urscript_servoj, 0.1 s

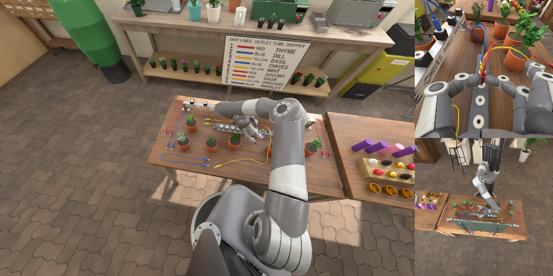R joints -17 76 44 81 136 -131 109, 602 218 85, 37 -80 -48, -90 -44 4, 6, tips 0 -18 158, 30 95 176, 0 12 162, -30 95 177. Torso joints 746. Base. Head 35 61. Camera -6 195 857, 40 28 -87, 57 -82 0
servoj([-0.2918, 1.3219, 0.7691, 1.4099, 2.3682, -2.2943, 1.9087])
rq_move(245)
set_thumb([0.000, -0.018, 0.158])
set_index([0.030, 0.095, 0.176])
set_middle([0.000, 0.012, 0.162])
set_ring([-0.030, 0.095, 0.177])
set_torso([0.746])
set_base([0.000, 0.000, 0.0000])
set_head([0.6124, 1.0613])

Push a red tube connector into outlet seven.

servoj([-0.2891, 1.3300, 0.7711, 1.4088, 2.3515, -2.2812, 1.9023])
rq_move(255)
set_thumb([0.000, -0.003, 0.149])
set_index([0.030, 0.094, 0.177])
set_middle([0.000, -0.010, 0.147])
set_ring([-0.030, 0.094, 0.176])
set_base([0.000, 0.000, 0.0004])
